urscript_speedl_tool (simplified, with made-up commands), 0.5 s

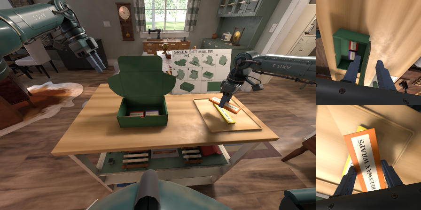R 339 333 421, 1 100 0, -78 1 -63, 53. L -266 181 487, 34 94 1, -6 1 100, 34. Base. Camera 1282, 0 64 77, 100 0 0

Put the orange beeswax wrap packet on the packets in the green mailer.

right: speedl(in_tool([-0.162, 0.203, -0.046, 0.01, -0.02, -1.35]), a=5)
right: rq_move(151)
left: speedl(in_tool([0.000, 0.000, 0.000, 0.00, 0.00, 0.00]), a=5)
left: rq_move(176)
set_base([0.000, 0.000, 0.000])
